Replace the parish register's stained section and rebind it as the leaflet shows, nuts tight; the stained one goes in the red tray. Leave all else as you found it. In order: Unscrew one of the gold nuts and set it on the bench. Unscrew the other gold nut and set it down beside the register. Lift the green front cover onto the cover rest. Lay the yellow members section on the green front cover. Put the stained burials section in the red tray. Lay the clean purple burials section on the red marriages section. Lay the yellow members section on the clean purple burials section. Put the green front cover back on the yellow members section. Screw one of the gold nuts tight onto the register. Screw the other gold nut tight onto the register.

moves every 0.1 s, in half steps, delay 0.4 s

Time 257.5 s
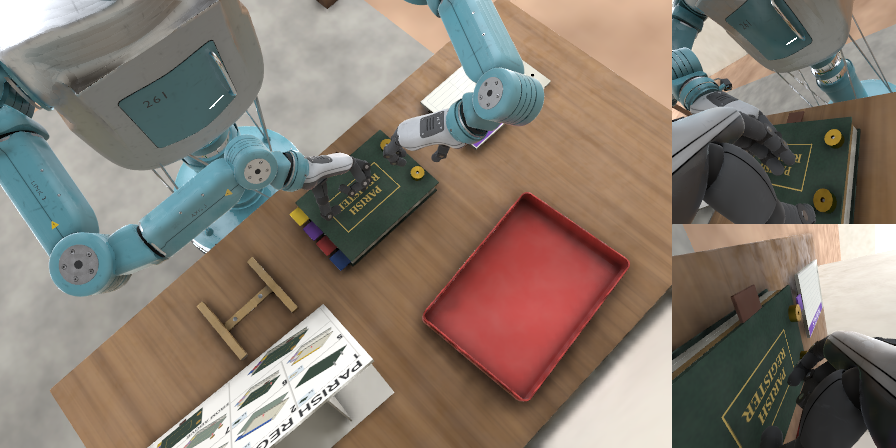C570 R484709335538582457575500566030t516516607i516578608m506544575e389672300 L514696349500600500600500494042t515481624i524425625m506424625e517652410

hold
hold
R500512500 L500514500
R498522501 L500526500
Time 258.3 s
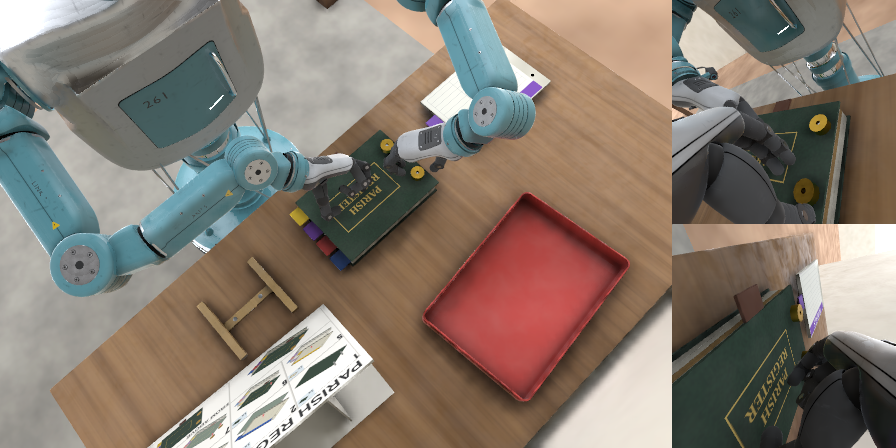C570 R484710335538582457575500566030t516516607i516578608m506544575e389672300 L514705349500600500600500494042t515481624i524425625m506424625e517655410

R500518500 L502512499
hold
Rt502500500 L502510499500500500500m500500501
Li500499501
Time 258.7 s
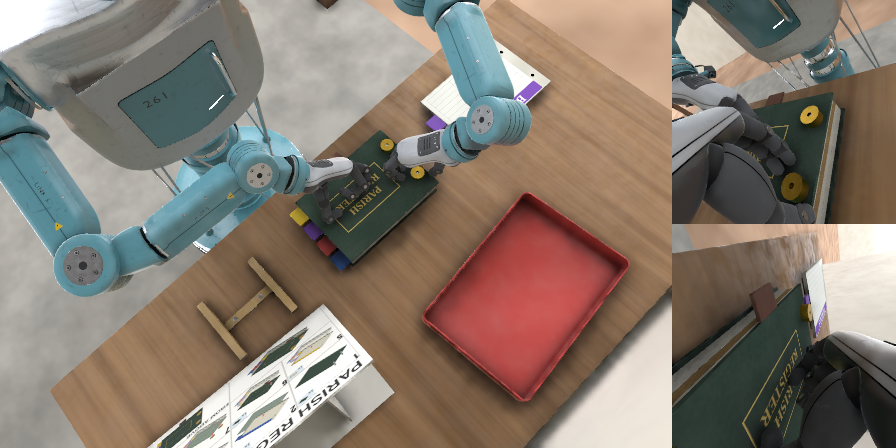C570 R484713335539581457575500566030t515516607i516578607m506544575e388675300 L514709349500600500600500494042t515481624i524425625m506424625e517657410

Lt500498501i500501501m500502501
Rt503500500i500501500 L504508498t500492500i500507500m500507500
R502514499 L504506498t500488500i500512500m500512500
L504506500t500487500i500513500m500512500
Rt504499500i500500501 L504504500t500488500i500513500m500511500
Lt500489500i500506500m500505500
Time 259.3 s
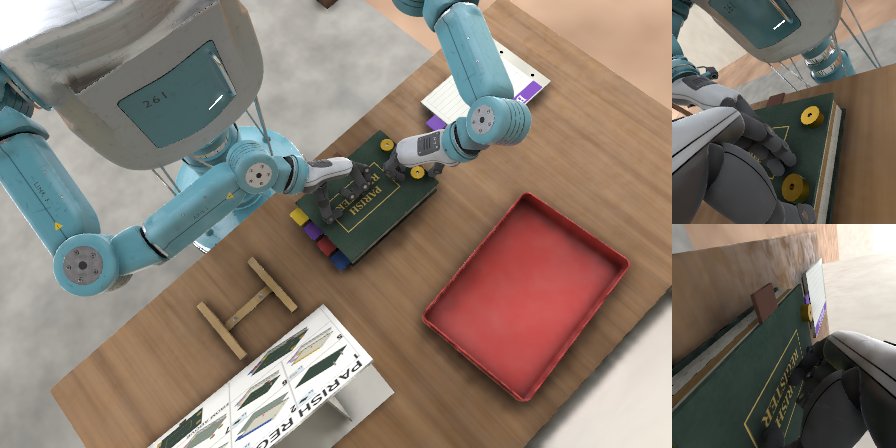C570 R484713335539581457575499566030t514516607i516578607m506544575e388675300 L514709349499600500600501494041t515481625i524426625m506426625e517658410

Lt500496499i500501499m500500499
Lt501487496i498508497m500506497
Lt502479492i497512496m500511495
Rt505499500 L500504500t503470488i497517494m499515493
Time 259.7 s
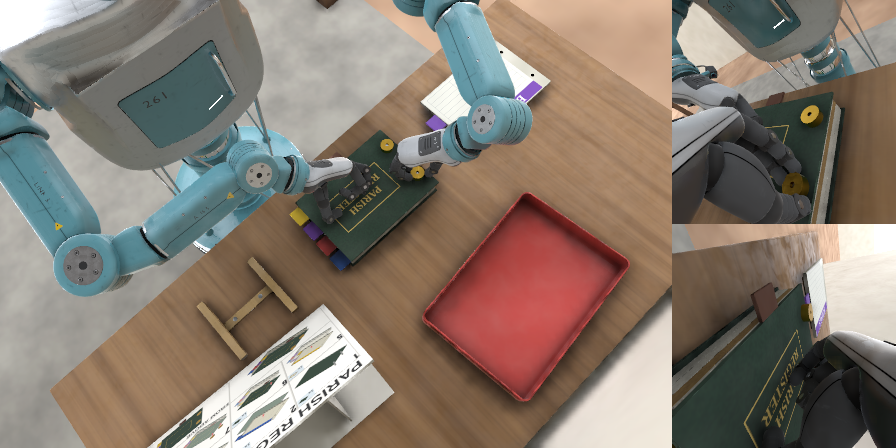C570 R484713335539581456575500566030t515516607i516578607m506544575e388675300 L514709349500600500600500494019t515472625i524438626m506438626e517658410

Lt504468486i497518493m499516492
Lm499515493
R500514500 Lt504468486
Ri500501501
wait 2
Rt505499500
L501502502500496500500
L501502502500478500500
L501502502500456500500
Rt505499500 L503502501500432500500e517496567
